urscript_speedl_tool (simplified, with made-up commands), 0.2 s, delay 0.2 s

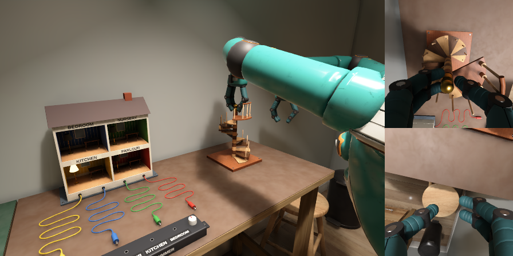R 411 245 941, 0 100 0, -76 0 65, 30, tips 0 -24 145, 12 23 146, -12 23 146. L 176 170 853, 0 100 1, 54 1 -84, 14, tips 0 17 145, 12 -14 147, -12 -15 146. Base. Camera 1183, -1 29 96, 100 2 0

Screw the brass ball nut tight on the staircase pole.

right: speedl(in_tool([0.000, 0.000, 0.000, 0.00, 0.00, 0.00]), a=5)
right: rq_move(194)
right: set_thumb([0.000, 0.000, 0.000])
right: set_index([0.000, 0.000, 0.000])
right: set_middle([0.000, 0.000, 0.000])
left: speedl(in_tool([0.003, -0.002, -0.001, 0.01, -0.01, -2.13]), a=5)
left: rq_move(217)
left: set_thumb([0.000, 0.008, 0.000])
left: set_index([0.000, -0.005, 0.000])
left: set_middle([0.000, -0.006, 0.000])
set_base([0.000, 0.000, 0.00])
